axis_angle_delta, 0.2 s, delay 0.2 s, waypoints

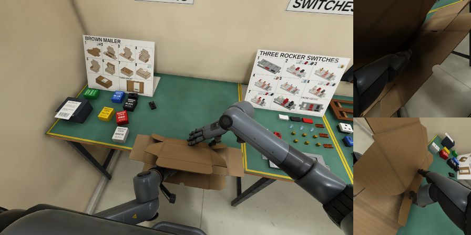R 499 -84 870, 1 -21 -98, -5 98 -21, 75, tips 21 57 116, 34 144 95, 6 153 102, -22 144 97. L 355 89 807, 5 0 -100, -97 25 -5, 28, tips 58 -103 74, 33 -143 97, 6 -153 102, -22 -142 100. Base. Head 10 52. Camera 122 13 1514, 61 11 -79, 17 -98 0

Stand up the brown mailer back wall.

right position: 1.5 0.0 0.6; rotation: -0.83 -0.05 0.56 1.8; thumb: 0.0 0.0 0.0; index: 0.0 0.3 -0.5; middle: 0.0 0.0 0.1; ring: 0.0 0.0 0.0
left position: -0.3 0.2 -0.7; rotation: 0.17 0.99 0.02 2.8; gripper: 1.4; thumb: 0.0 -0.1 0.0; index: 0.0 0.1 0.0; middle: 0.0 0.8 0.8; ring: 0.0 -0.2 -0.3
base: 0.0 0.0 0.0
